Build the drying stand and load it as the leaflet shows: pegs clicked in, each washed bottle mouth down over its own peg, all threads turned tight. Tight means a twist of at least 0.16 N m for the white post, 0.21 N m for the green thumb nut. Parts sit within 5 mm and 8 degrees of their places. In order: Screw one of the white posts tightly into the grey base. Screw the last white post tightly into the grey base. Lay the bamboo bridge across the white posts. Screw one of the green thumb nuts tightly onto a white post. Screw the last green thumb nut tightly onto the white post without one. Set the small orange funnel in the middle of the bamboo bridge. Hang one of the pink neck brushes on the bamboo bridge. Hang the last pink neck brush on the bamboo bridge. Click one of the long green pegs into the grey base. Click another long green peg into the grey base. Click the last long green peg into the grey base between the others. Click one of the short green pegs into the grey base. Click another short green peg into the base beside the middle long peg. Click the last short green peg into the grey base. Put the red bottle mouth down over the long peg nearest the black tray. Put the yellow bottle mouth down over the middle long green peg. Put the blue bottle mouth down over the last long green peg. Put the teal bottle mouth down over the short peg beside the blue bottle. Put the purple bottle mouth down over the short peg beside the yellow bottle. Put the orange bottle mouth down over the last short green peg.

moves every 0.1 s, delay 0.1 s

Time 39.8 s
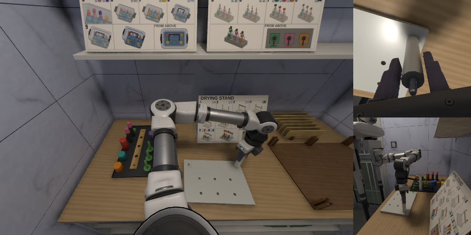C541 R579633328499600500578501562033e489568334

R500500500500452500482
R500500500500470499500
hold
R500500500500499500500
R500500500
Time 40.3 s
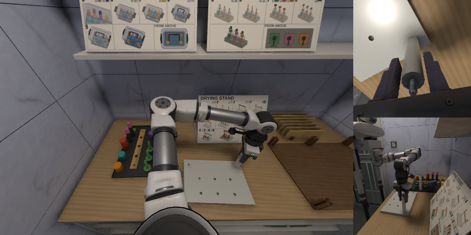C541 R579633328500600500534500594025e489566334

hold
hold
hold
R500500499500521500500e500507501
R500500499500541500500
R500500499500548500500
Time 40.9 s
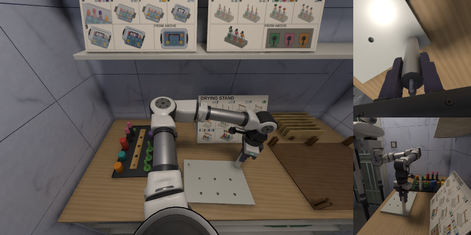C541 R579633328500600500553500585024e489568334

R500500499500549500500
R500500499500550500500
R500500499500548500500
R499500499500538500500
R499500499500527500500
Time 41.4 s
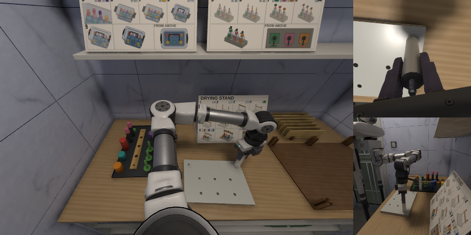C541 R579633328500600499599500513024e489571334

R499500499500521500500
R499500499500520500500
R499500499500520500500
R499500499500520500500
R499500499501521500500
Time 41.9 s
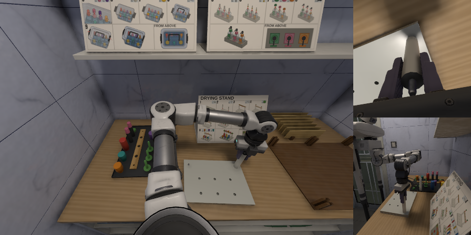C541 R579633328500600499597500474024e489572334

R500500500500496500500
hold
hold
hold
hold
R500500500500504500500
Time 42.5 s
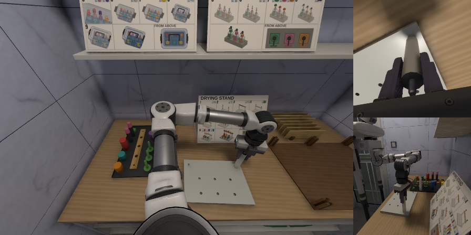C541 R579633328500600499596500474024e489572334

R500500500500508500500
R500500500500510500500
R500500500500510500500
R500500500500507500500
hold
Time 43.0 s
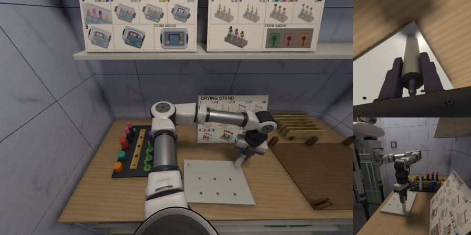C541 R579633328499600499592500461024e489572334

hold
R499500500500501500515
hold
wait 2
R500500500
hold
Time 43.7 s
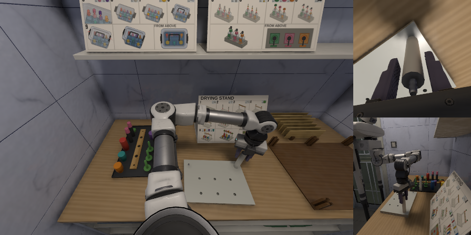C541 R579633328499600499591500460039e489572334

hold
hold
R500488500
R500475500
R499461500
R496452500500498500500
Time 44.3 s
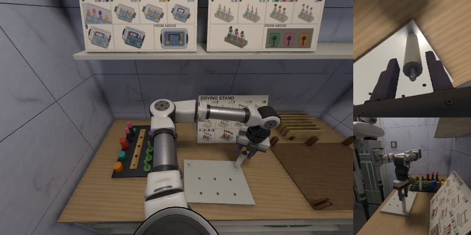C541 R579623328499600499591500460039e489567334

R486452503500491500500
R474458505500483500503
R460473507500476500500
R451489509500471500500
R447499510499468500500
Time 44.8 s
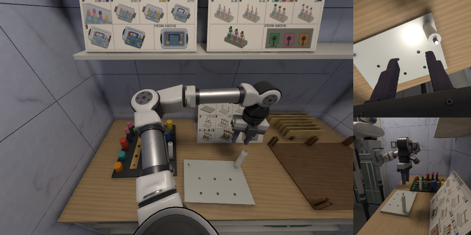C541 R562605331500600500600500493040e472557328

R446504510499467501503
R447505510500467501500
R447505510500468500500
R446504510500468500500
R446504510499468501503
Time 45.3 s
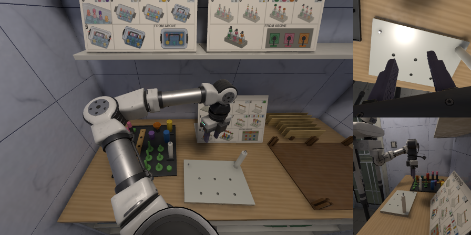C541 R533607337500600500585500553043e446556313

R447505510499468501500
R447505510500468500500
R447505510500468500500
R448507510500469501500
R455510509500473501500
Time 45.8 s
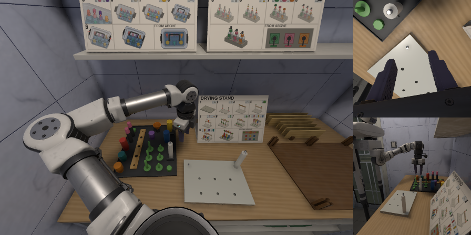C541 R504610343500600499539501592046e428557294

R464513507500478501503
R477515505500486500500
R489514502500493500500
R496509501
hold
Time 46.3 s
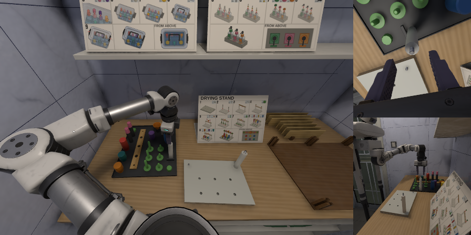C541 R493617345500600499516501599049e423559288

hold
hold
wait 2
R500508500
R500518500500501500500
R500525500
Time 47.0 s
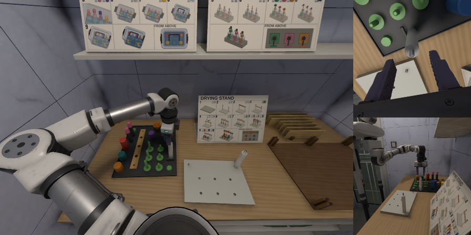C541 R493621345500600499517501599049e423561288

R500529500
R499529500
R500527499
R500521500
R500514500
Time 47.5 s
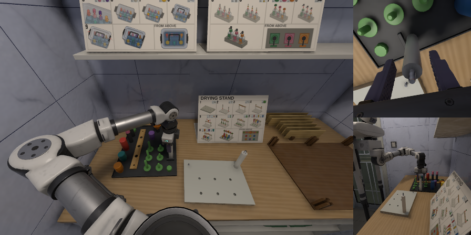C541 R493635345500600499517501598049e423568289

R500507500
hold
hold
R500500500501500500466
hold
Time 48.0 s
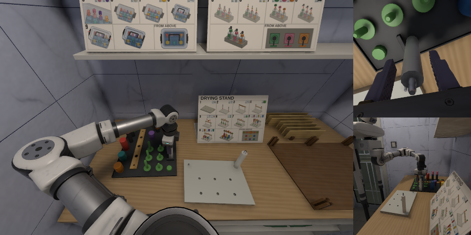C541 R493637345500600499517501598049e422569289

hold
hold
hold
hold
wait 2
R500488500500498500500
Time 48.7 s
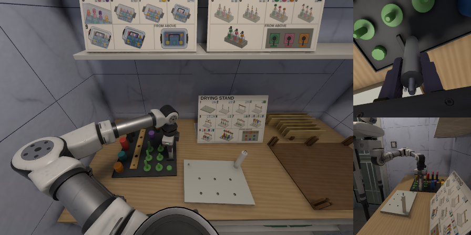C541 R493637345500600500517500599024e422569289

R501479499500493500500
R505481497500479500500
R509489495499466500500
R511493494499459500500
R511495493500457500500
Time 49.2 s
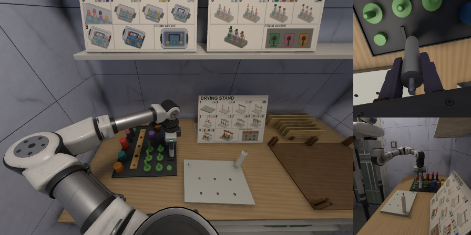C541 R495630343500600499480501598024e424562290

R511495493501456500500
R511495493500456500500
R511495493500457499500
R511496494500457499500
R510496494500456500500
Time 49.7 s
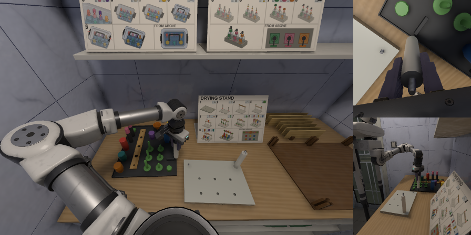C541 R501627339500600500414500552024e427554291

R511495493500456500500e505495504
R511495493500456500500e502503505
R510495493500456500500e505497505
R510496493500456500500e504501506
R511495493500457500500e503503506
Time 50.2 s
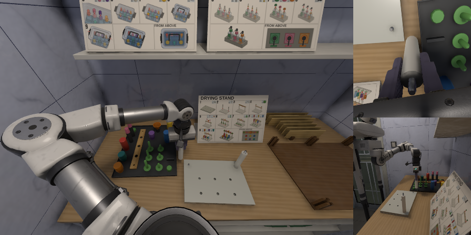C541 R507625336499600499404499471024e429552293

R511495494500457500500e505496505
R511496494500456500500e503501506
R511496493500456500500e503501506
R510497494500457500500
R509501495500462500500
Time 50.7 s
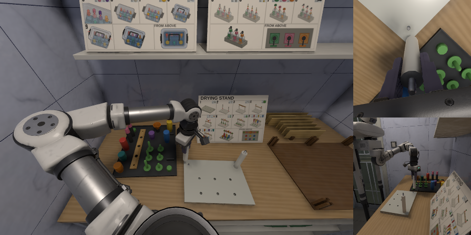C541 R513622332499600499456499410024e432551296

R508506495500469500500
R505511496500480499500
R502513498500489499500
R501508500
R501503500500499500500
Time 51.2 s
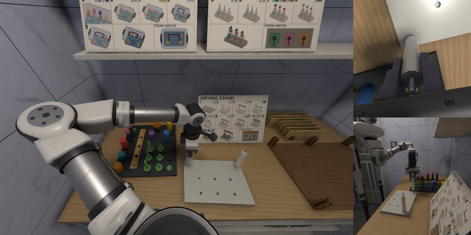C541 R516627330500600499497499400024e434549298

R500500500
hold
hold
R500502500
R501504500
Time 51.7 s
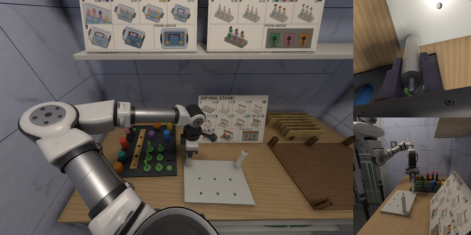C541 R516628330500600499497499400024e434549298

R502506500
R501506500
R500505500
R500504500
R500505500
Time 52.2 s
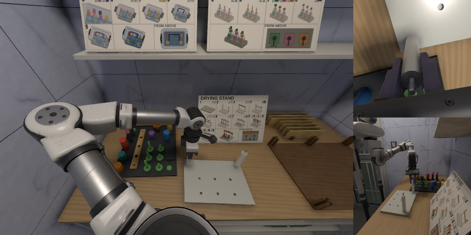C541 R516630330500600499497499400024e435550299

R500505500
R500504500
R500502500
R500500500
hold
hold
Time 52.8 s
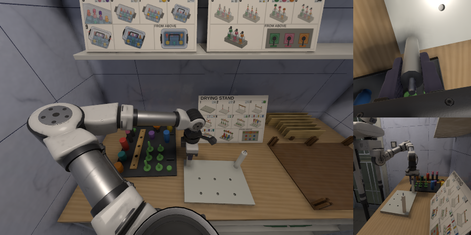C541 R516632330500600499497499400024e435551300

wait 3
R500500500500523500500
R500500500500546500500
R500500500500554500500
R500500500500554500500
R500500500500554500500e496515502
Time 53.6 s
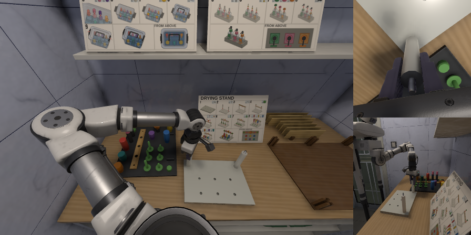C541 R517632330500600499437499422024e433555300

R500500500500555500500
R500500500500555500500
R500500500500552500500
R500500500500539500500
R500500500500525500500
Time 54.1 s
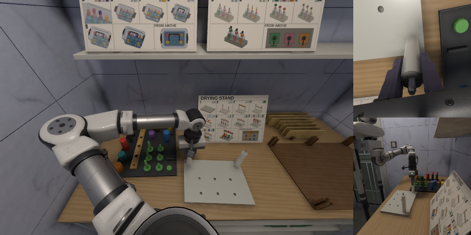C541 R517632330500600499400500510024e432561301

R500500500500519500500
R500500500500518500500
R499500500500518500500
R499500500500521500500
R500500500500534500500e498510501
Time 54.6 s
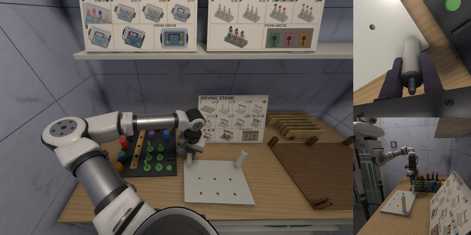C541 R516632330500600499411500545024e432563302

R500500500500547500500
R500500500500553500500
R499500500500554500500
R499500500500554500500
R499500500500555500500
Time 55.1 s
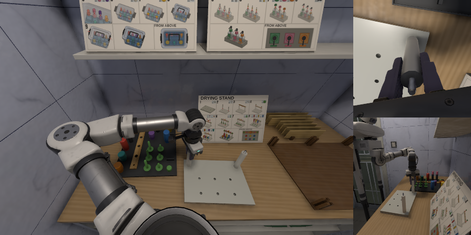C541 R516632330499600499481501598024e431568302

R499500500500555500500
R500500500500555500500e499510501
R500500500500555500500
R499500500500555500500
R499500500500554500500
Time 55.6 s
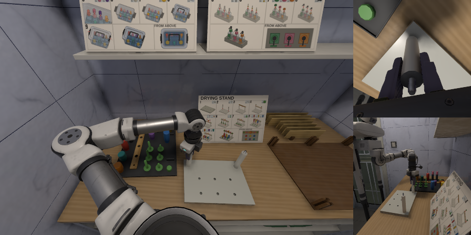C541 R517632330500600499575501566024e431573303

R499500500499554500500
R500500500499555500500e499509501
R500500500500555500500
R500500500500555500500
R500500500499552500500
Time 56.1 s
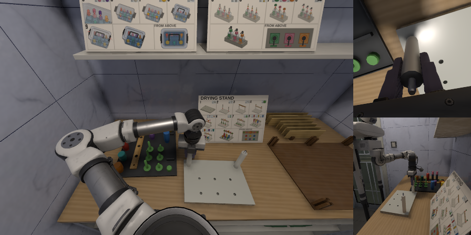C541 R517632330500600499595500470024e431577303

R500500500499539500500
R500500500500526500500
R500500500500519500500
R500500500499518500500
R500500500500518500500
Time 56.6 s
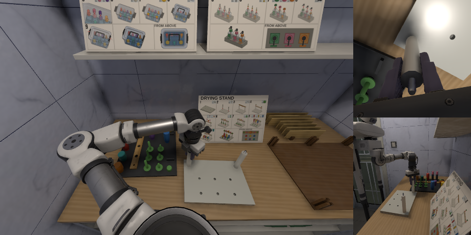C541 R517632330500600499561499421024e431578303

R500500500500517500500e499505502
R500500500499510500500
hold
hold
R500500500500500500510
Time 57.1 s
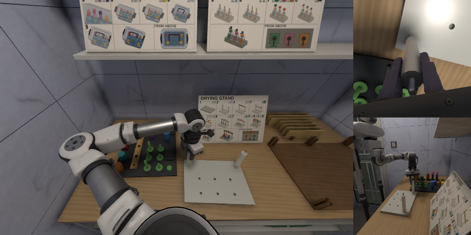C541 R516632330500600499545499411024e431579303

R500500500500500500509
hold
hold
R500500500500497500500
R500500500500477500500
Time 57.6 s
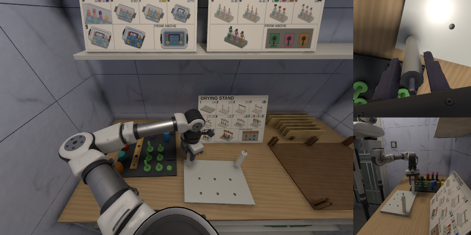C541 R517632330500600499546499411033e431579303

R500500500500456500500
R500500500500447500500
R500500500499445500500
R500500500499445500500
R500500500500445500500
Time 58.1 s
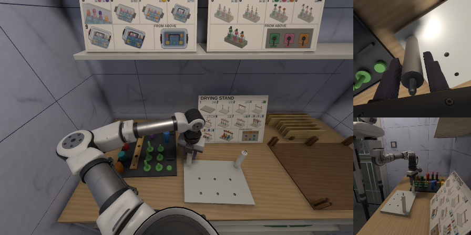C541 R517632330500600499599500485033e431576303

R500500500500445500500
R500500500500445500500e499497499
R500500500500445500500
R500500500500445500500
R500500500500445500500
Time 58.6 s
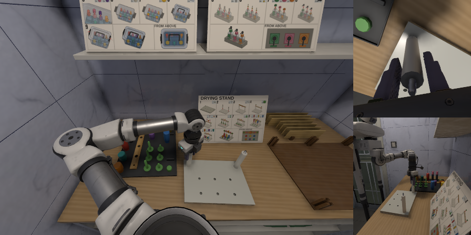C541 R516632330500600499562501578033e431573302

R500500500500445500500
R500500500500445500500
R500500500500444500500
R500500500500444500500
R500500500500445500500
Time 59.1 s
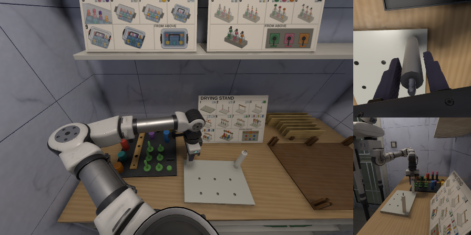C541 R516632330500600499454501589033e431568302

R500500500500445500500
R500500500500445500500e500495499
R500500500500445500500
R500500500500445500500
R500500500500445500500
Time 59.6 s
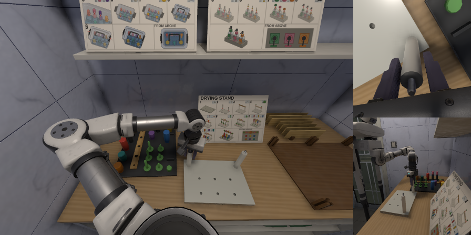C541 R516632330500600499401500515033e432563301

R500499500500445500500
R500499500500445500500
R500500500500445500500
R500500500500445500500
R500500500500445500500
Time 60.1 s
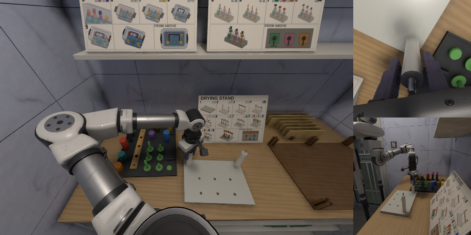C541 R516632330500600499437499422033e433556300

R500500500500445500500
R500500500500449500482e504490499
R500500500500468500500
hold
R500500500500498500500
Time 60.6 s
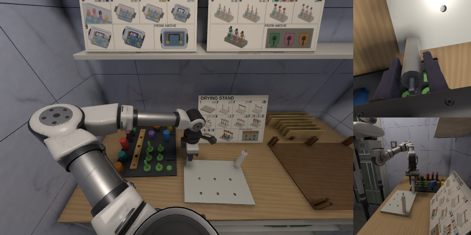C541 R516632330500600499502499400024e435551300

hold
hold
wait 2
R500500500500522500500
R500500500500544500500
R500500500500551500500
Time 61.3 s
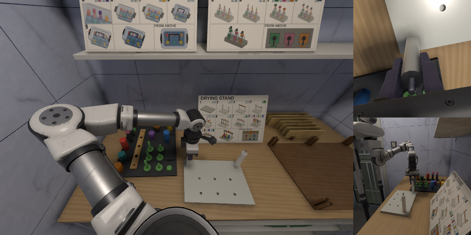C541 R516632330500600499480499402024e434553300

R500500500500551500500
R500500500500552500500e498515503
R500500500500552500500
R500500500500551500500
R500500500500551500500
